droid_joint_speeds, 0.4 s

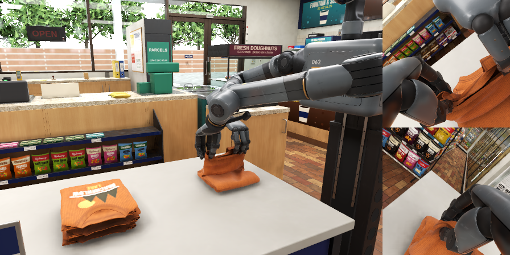R joints 6 73 -22 131 104 -54 -51, 399 -153 899, 2 22 -98, 7 97 22, 0, tips 18 46 119, 25 59 124, 6 59 124, -13 55 121. L joints 81 24 -83 81 105 -44 -31, 529 -159 899, -1 0 -100, 9 100 0, 0, tips 18 -46 120, 25 -60 124, 6 -59 124, -13 -55 121. Torso joints 664. Base. Camera 1032 564 1221, -49 -84 -24, -86 51 0

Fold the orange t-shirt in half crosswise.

[-0.27, -0.07, 0.15, -0.24, 0.27, -0.03, -0.53, 1.00, 0.000, 0.000, 0.000, 0.000, 0.000, 0.000, 0.000, 0.000, 0.000, 0.000, 0.000, 0.000, -0.08, -0.30, -0.02, -0.31, -0.07, 0.05, -0.05, 1.00, 0.000, 0.000, 0.000, 0.000, 0.000, 0.000, 0.000, 0.000, 0.000, 0.000, 0.000, 0.000, 0.000, 0.000, 0.000, 0.000]
